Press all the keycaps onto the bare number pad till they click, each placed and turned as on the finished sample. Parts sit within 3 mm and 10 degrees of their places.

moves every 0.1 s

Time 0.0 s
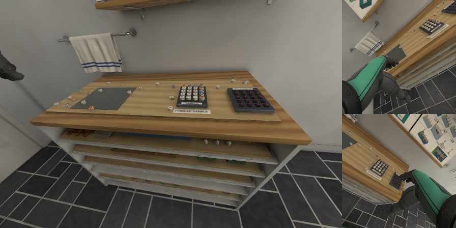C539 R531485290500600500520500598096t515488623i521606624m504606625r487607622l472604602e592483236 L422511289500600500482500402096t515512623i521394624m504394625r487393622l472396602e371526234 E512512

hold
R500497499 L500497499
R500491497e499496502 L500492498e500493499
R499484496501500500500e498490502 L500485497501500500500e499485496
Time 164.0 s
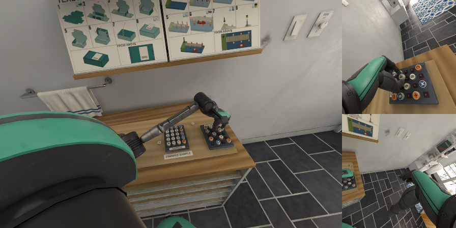C541 R584499291500600500569500573096t515488623i521606624m504606625r487607622l472604602e598498208 L554615349500600499409500459005t515467624i516438625m507455563r489457556l478458551e455589312 E543534

L520502498501495500500
L507501500
L502501500501499500500t501493498i500507498
Lt501496499i500504499m500500501r500500501
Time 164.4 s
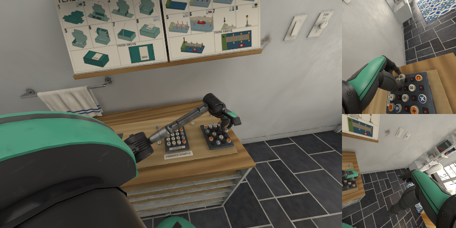C541 R584499291500600500569500573096t515488623i521606624m504606625r487607622l472604602e599498208 L560615348500600500411500455005t515467624i516438625m507455563r489457556l478458551e461590311 E543534

Lm500500503r500501502l501501502
Lr500501503
Lt500496499m500500503
hold
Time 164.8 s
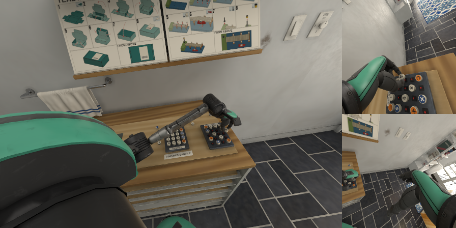C541 R584499291500600500569500573096t515488623i521606624m504606625r487607622l472604602e599498208 L560615348500600500411500455006t516467624i516438625m507456566r490458559l478459553e460590311 E543534

hold
L497504501500501500500
L495508503500502500500
L495511503
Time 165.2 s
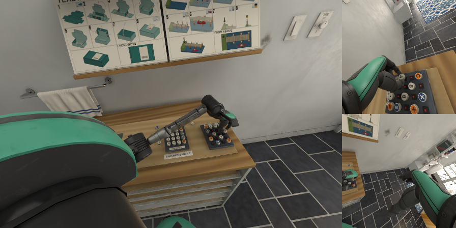C541 R584499291500600500569500573096t515488623i521606624m504606625r487607622l472604602e598498208 L558618349500600500410500457006t515467624i516438625m507456567r490458559l478459553e459590311 E543534

L498510501
L500509500
L500507500
L500504500
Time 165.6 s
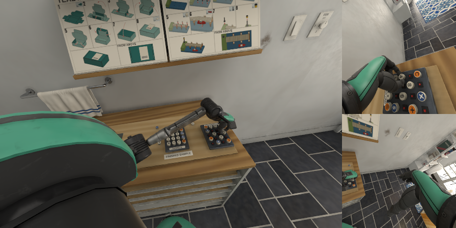C541 R584499291500600500569500573096t515488623i521606624m504606625r487607622l472604602e598498208 L558621349500600500410500457006t515467624i516438625m507456567r490458559l478459553e459591310 E543534

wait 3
Ll500501501
Lt500494499i500506499
Lt500493498i501507498m500500499r500500499l500500499
Lt500492498i501508498m500500498r500499498
Lt501491497i502509497m500500497l501499498
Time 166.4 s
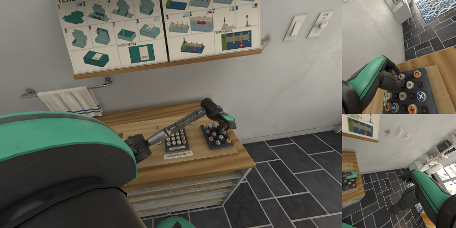C541 R584499291500600500569500573096t515488623i521606624m504606625r487607622l472604602e599498208 L558621349500600500410500457005t515467624i515438625m507456565r490458558l478459553e459591310 E543534

Lt501496499i501505499m500500499l501500500
L500499500t500501500i500499500m500500502r500501501l500501501
Lt500501500m500500502
L500498500t500502500i499498500
L500496500t500502500i499498500
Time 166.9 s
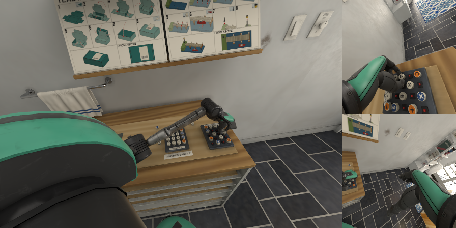C541 R584499291500600500569500573096t515488623i521606624m504606625r487607622l472604602e599498208 L558621349500600500410500457008t515469624i515436625m507456566r490459559l478460553e459591310 E543534

L500491500t500503500i500497500
L498489499499500501500i500498500m500500502r500500502l500500502
L495489499498500504500t500502500m500499503l501501502
L493492498497500507500m499499504l501501503
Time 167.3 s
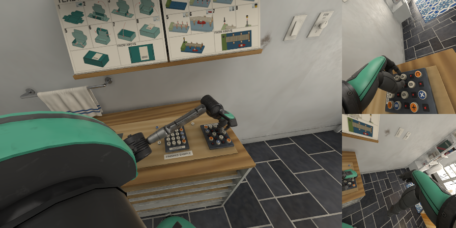C541 R584499291500600500569500573096t515488623i521606624m504606625r487607622l472604602e599498208 L557617349498600499410498457012t515471624i515434625m507456568r490459560l478461555e459590311 E543534

L492496497497500507500t500501500m499499503r500500502l501501503
L493502497497500505500l501500502
L496507499m500500502r500500502l501500502
L498512500r500500502
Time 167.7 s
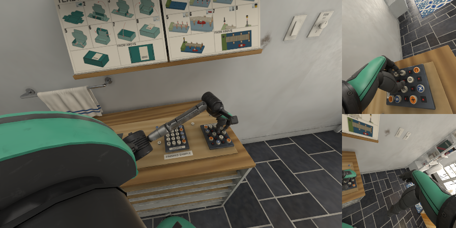C541 R584499291500600500569500573096t515488623i521606624m504606625r487607622l472604602e598498208 L554617348491600496410490457013t515472624i515433625m506455570r490459562l479461557e460589312 E543534

L500516500m500500502r500500502l500500502
L499519499r500500502
Lm500501501
Lm500501501r500501501
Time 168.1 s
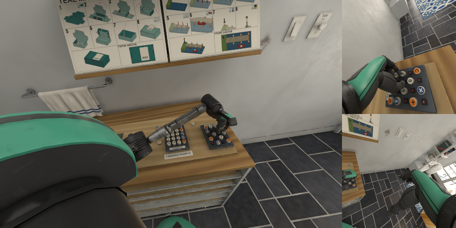C541 R584499291500600500569500573096t515488623i521606624m504606625r487607622l472604602e599498209 L556619349494600497410493457011t515472624i515437624m506455572r490459565l479461559e460589313 E543534

Li499495502r500501501
Li499494502m500501501
L496515498
L496507498i499492503m500500501
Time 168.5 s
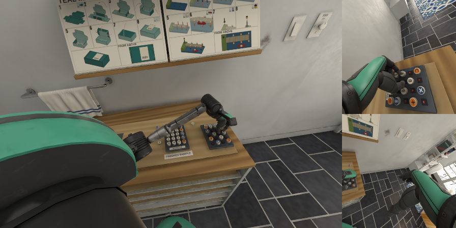C541 R584499291500600500569500573096t515488623i521606624m504606625r487607622l472604602e599498208 L556619349494600497410493457011t515472624i515437624m506457574r490460566l479461560e460589312 E543534

L496498498i499492503
L494496499499498502500i499493502
L490495499500494500500
L476493497501485498500i500499500
